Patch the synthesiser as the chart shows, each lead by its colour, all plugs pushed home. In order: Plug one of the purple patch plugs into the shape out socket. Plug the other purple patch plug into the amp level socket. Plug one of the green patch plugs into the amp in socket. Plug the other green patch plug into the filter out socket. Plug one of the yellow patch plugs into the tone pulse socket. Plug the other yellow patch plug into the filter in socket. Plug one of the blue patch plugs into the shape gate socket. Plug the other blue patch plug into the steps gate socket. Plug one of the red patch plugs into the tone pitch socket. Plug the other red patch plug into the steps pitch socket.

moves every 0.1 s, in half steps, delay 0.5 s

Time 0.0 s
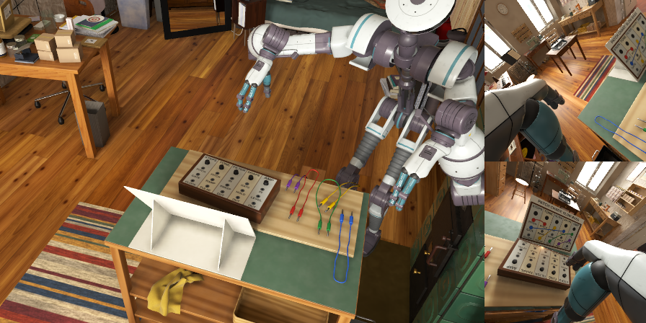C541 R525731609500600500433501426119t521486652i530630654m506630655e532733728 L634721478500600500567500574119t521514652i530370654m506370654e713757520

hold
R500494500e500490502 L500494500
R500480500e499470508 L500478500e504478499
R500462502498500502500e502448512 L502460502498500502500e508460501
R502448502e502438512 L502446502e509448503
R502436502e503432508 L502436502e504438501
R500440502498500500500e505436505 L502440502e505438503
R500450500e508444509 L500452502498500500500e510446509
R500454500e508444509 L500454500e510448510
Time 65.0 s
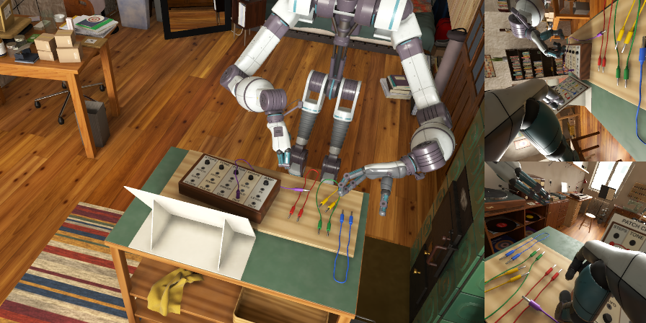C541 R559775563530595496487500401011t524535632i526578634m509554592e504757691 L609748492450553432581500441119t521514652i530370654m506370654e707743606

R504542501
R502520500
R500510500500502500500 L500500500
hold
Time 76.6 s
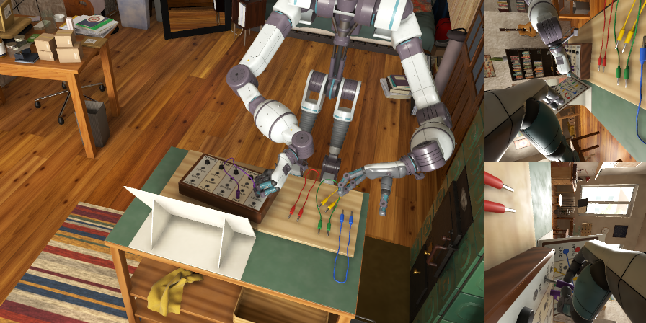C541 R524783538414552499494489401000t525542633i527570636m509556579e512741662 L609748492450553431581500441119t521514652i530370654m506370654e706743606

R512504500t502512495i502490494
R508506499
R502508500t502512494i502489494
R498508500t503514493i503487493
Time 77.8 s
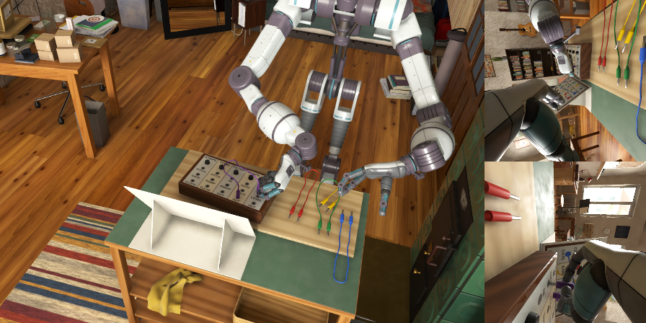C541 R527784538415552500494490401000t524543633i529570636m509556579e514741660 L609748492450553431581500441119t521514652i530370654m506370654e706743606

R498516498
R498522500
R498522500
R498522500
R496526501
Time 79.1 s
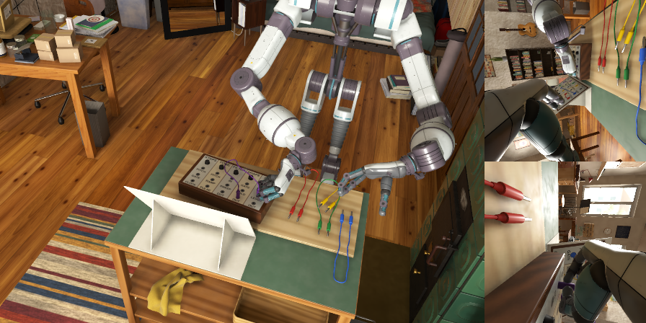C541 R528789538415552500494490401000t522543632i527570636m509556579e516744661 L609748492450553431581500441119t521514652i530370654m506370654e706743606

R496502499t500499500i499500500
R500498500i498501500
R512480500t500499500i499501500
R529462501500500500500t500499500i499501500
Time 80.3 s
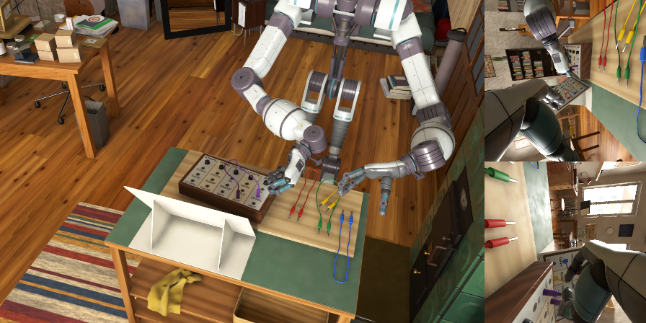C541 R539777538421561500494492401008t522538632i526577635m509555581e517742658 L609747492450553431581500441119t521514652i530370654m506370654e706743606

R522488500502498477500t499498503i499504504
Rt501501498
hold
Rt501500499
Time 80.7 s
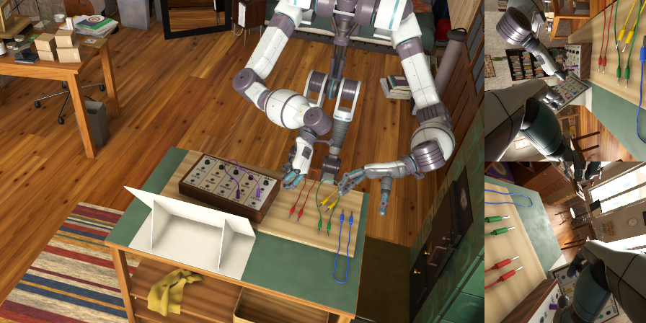C541 R552770537447585501494498400028t523524636i524591636m509555590e520742657 L609747492450553431581500441119t521514652i530370654m506370654e706743606

R500500498
hold
B503502500
B510509500
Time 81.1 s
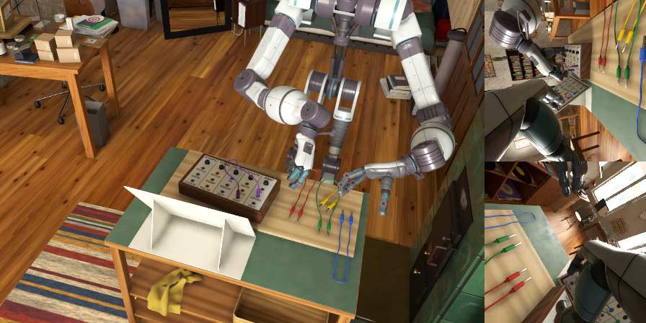C541 R557768537459591502495500400035t522520641i523597641m509554592e521743657 L609747492450553431581500441119t521514652i530370654m506370654e706743606

B519517500
B526523500
B527524501
B521519501
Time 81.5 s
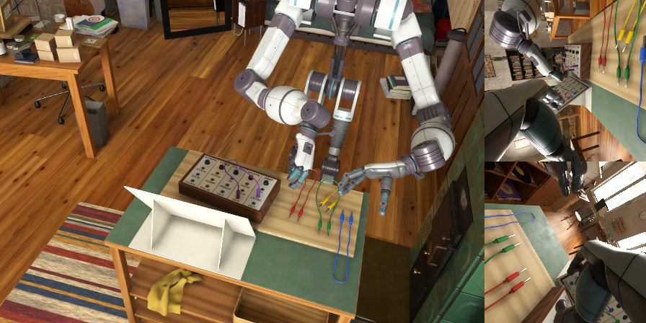C541 R557768537459591502495500400035t523520640i523597641m509554592e521743657 L609747492450553431581500441119t521514652i530370654m506370654e706743606

B511510500
hold
hold
hold
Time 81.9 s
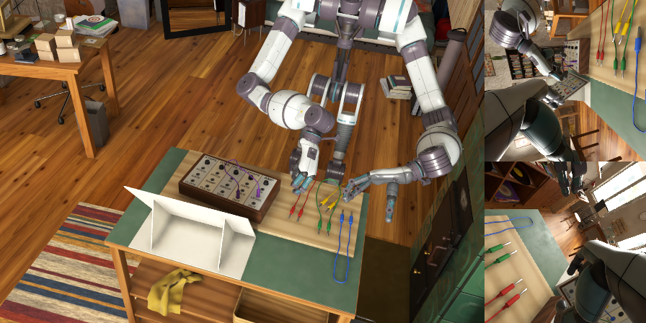C541 R560768526459591502495499400035t523520640i523597641m509554592e524743648 L613747482450553431581500441119t521514652i530370654m506370654e709743598

hold
hold
hold
hold
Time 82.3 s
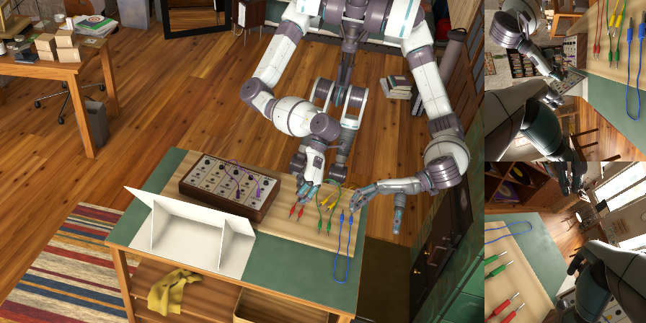C541 R563768520459591502495500400035t523520640i523597641m509554592e527743640 L615748476450553432581500441119t521514652i530370654m506370654e712743590

hold
hold
hold
R502478498t499498504i499502504 L502502498
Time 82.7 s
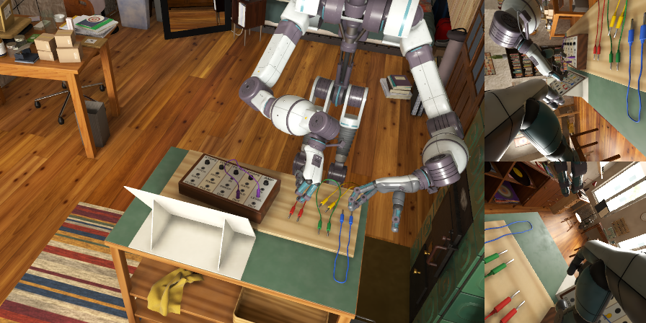C541 R563768520459591502495500400035t523520640i523597641m509554592e527743641 L615748476450553432581500441119t521514652i530370654m506370654e712743591

R504452499500502498500t499495509i499505510
R507428503498514490500t499493511i499508512
R513428508499528482500t499494508
R517440507496540474500
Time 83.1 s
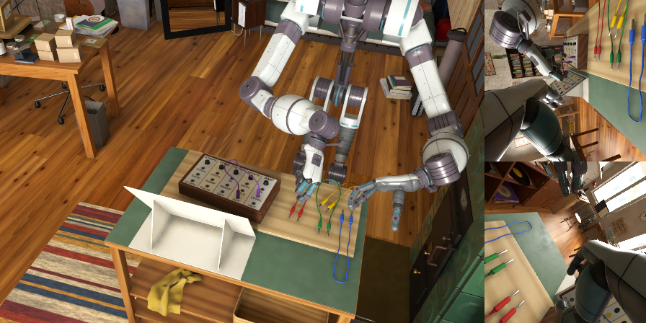C541 R562768521459591502495500400035t523520640i523597641m509554592e527743641 L615747477450553431581500441119t521514652i530370654m506370654e712743590

R517462505493548471500t501499502
R517482505491550469500e525504490 L500502498
R517492507489552469500t501499500e495486493
R513500508485552472500t500499500e475478496
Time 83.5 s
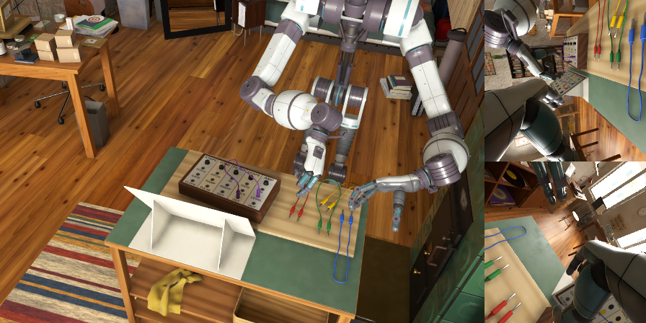C541 R564757521464593503488499401046t522513651i522605653m509554592e527740638 L615747476450553431581500441119t521514652i530370654m506370654e712743590

R515510508482550475500t499500500e472482501
R518516509480550475500t499500500e485500507
R517518507478550475500e511526514
R519526507474550478500e534546521
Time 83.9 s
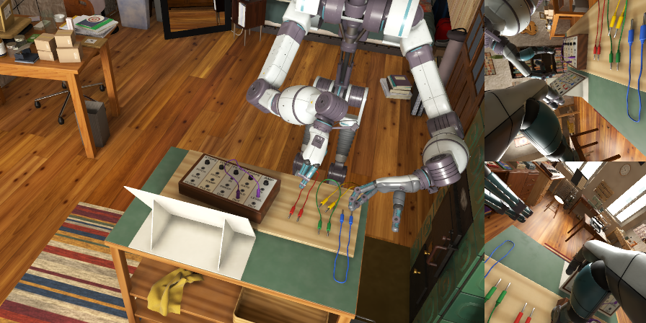C541 R569750522487599506455499411048t522511654i522605655m509554592e534741635 L615748476450553431581500441119t521514652i530370654m506370654e712743590

R521534507473550482500e545556525
R519536507471552485500e549554524
R519544505469552487500
R519554503468550491500
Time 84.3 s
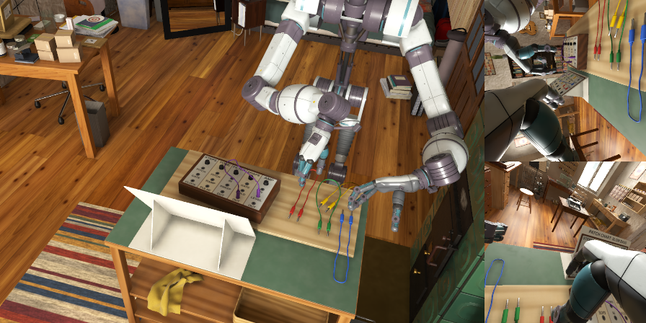C541 R573752524506600492425499434049t521511653i522605655m509554592e530738635 L615747476450553431581500441119t521514652i530370654m506370654e712743590

R521564503469550495500
R521576503467552497500e567546525
R522590500468550501500e569542523
R518604499472544503500e568536521
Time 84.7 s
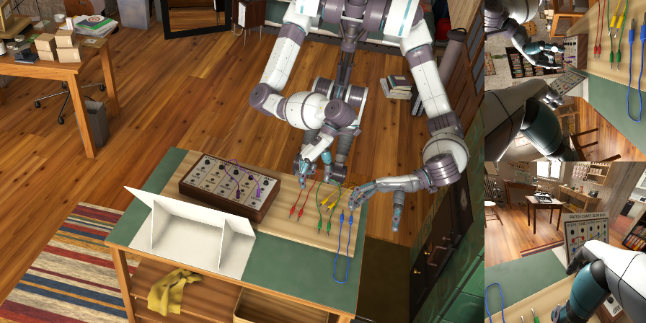C541 R577758524512594468406500466049t521511653i522605655m509554592e538749640 L615747476450553431581500441119t521514652i530370654m506370654e712743590

R514610498476536504500e562526516
R507596495485522505500e534510507
R506580497e506498499
R500558498498502500500e495498497
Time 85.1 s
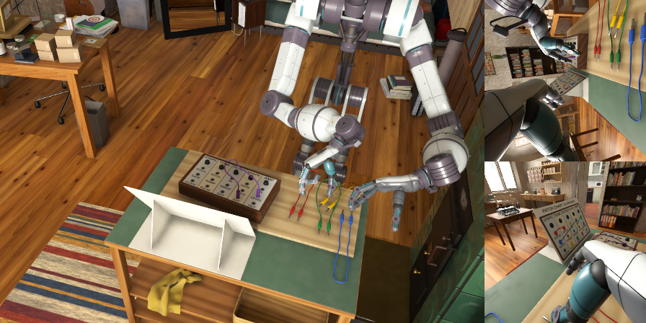C541 R580772523499583445400501503049t521511653i522605655m509554592e551760646 L615747476450553431581500441119t521514652i530370654m506370654e712743590

R500538498
R500520500
hold
hold
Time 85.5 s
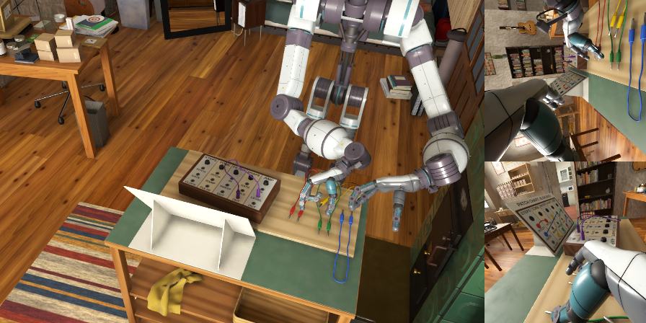C541 R582793522483574435403500525049t521511653i522605655m509554592e562765649 L615747476450553431581500441119t521514652i530370654m506370654e712743590

hold
R500502500
R501504496503500506500e498490488
R501506494504500511500e499482480
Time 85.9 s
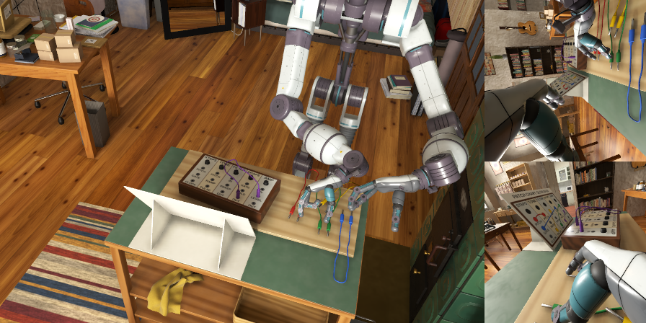C541 R582799522483574435403500525049t521511653i522605655m509554592e562765649 L615747476450553431581500441119t521514652i530370654m506370654e712743590

R501508494504500513500e498480478
R501510496504500511500e499484480
R499510496e495486483
R500510498e494488487
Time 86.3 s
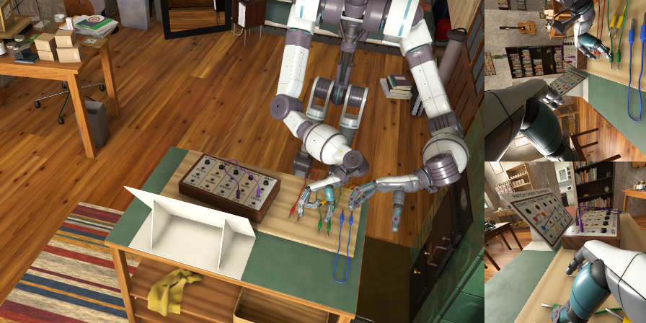C541 R582800522483574435403500525049t521511653i522605655m509554592e562765649 L615747476450553431581500441119t521514652i530370654m506370654e712743590

R500508498500500502500e492488489
R500512500e494490491
R500514500e497496494
R500510498
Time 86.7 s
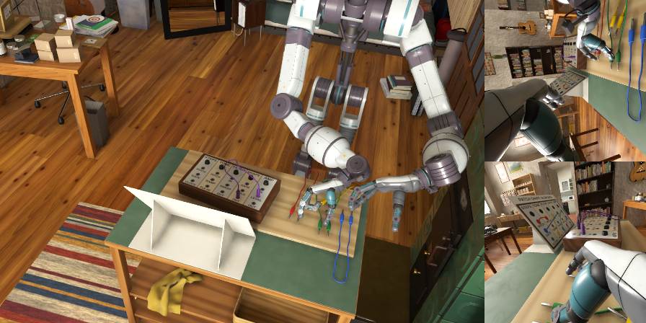C541 R582802521476574437404490525049t521511653i522605655m509554592e562761644 L615748476450553431581500441119t521514652i530370654m506370654e712743590

R500500500 L500502500
hold
Rt498499500
hold
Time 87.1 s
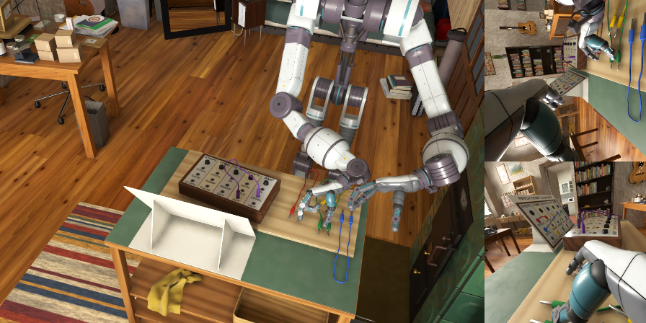C541 R582804521475574437404489525048t522511653i522605655m509554592e560759642 L615748476450553431581500441119t521514652i530370654m506370654e712743590

hold
hold
R506498497
R513496494e504488487
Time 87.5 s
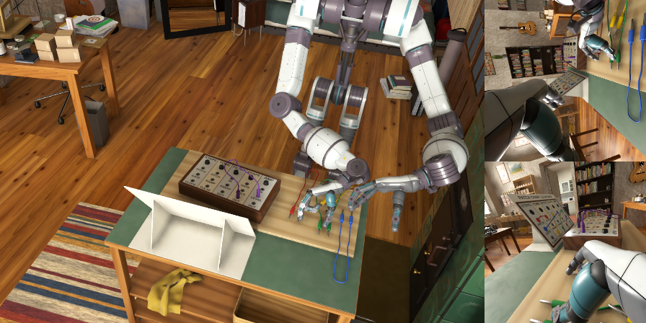C541 R582804521476574437404490525048t522511653i522605655m509554592e560759642 L615748476450553431581500441119t521514652i530370654m506370654e712743590

R527498491e506478475
R535498490t500499500e511472470
R541502491e517472469
R541498491e519470468
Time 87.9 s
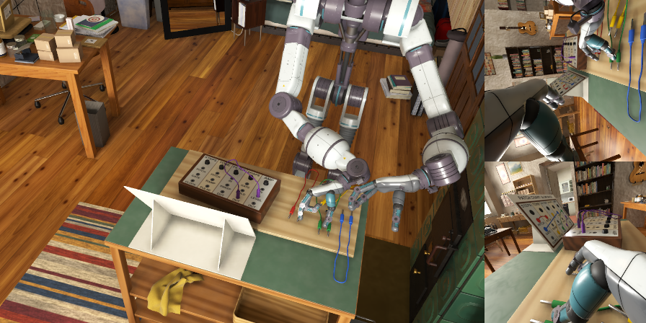C541 R582804521476574437404489525048t521511653i522605655m509554592e560759642 L615747476450553431581500441119t521514652i530370654m506370654e712743590

R537500492e519470470
R533500492e516472473
R517500495e507482483
hold
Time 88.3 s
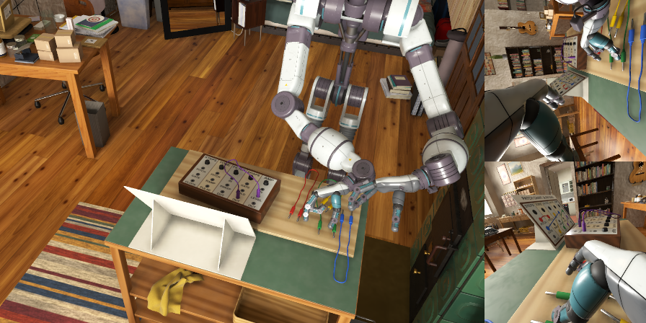C541 R588803519475574437404489525048t521511653i522605655m509554592e562755637 L615748476450553431581500441119t521514652i530370654m506370654e712743590

R500500500
hold
hold
R500500500
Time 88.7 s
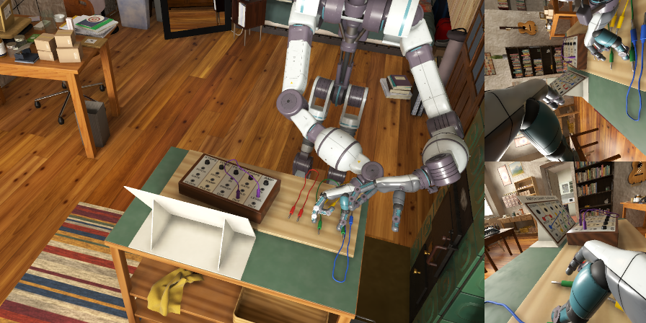C541 R595803517475574437404489525049t521511653i522605655m509554592e565749631 L615748476450553431581500441119t521514652i530370654m506370654e712743590

hold
hold
R498496500500500498500t501502499i500496496
R496492503499500496500t501506493i501493490e485494496
